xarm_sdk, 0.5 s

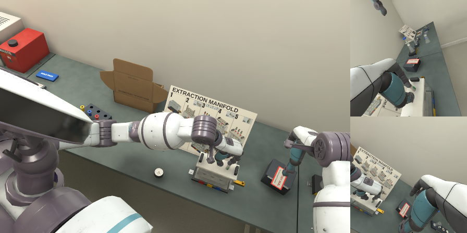R 634 -403 417, 0 0 -100, 95 31 0, 59, tips 22 3 153, 21 113 155, 9 54 93. L 634 -239 192, 6 -5 -100, -75 66 -8, 6, tips 22 -39 153, 23 -77 155, 9 -54 93. Camera 39 -313 1063, 56 33 -76, 61 -78 11
right.set_servo_cartesian([634.3, -403.1, 417.1, -179.8, 0.2, 107.9])
right.set_gripper_position(425)
right.move_thumb(21.6, 3.5, 153.3)
right.move_index(21.3, 112.7, 154.7)
right.move_middle(8.6, 54.0, 92.6)
left.set_servo_cartesian([633.5, -238.9, 192.0, -175.6, 0.2, -131.5])
left.set_gripper_position(45)
left.move_thumb(21.9, -39.0, 152.6)
left.move_index(23.5, -77.1, 154.6)
left.move_middle(8.6, -54.3, 92.8)

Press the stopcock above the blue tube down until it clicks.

right.set_servo_cartesian([635.9, -403.8, 416.5, -179.8, 0.2, 107.9])
right.set_gripper_position(423)
right.move_thumb(21.7, 3.3, 153.3)
right.move_index(21.2, 112.6, 154.7)
right.move_middle(8.6, 54.4, 92.4)
left.set_servo_cartesian([633.3, -238.8, 198.4, -177.0, 0.2, -131.5])
left.set_gripper_position(56)
left.move_thumb(21.5, -38.4, 153.1)
left.move_index(23.4, -78.1, 155.3)
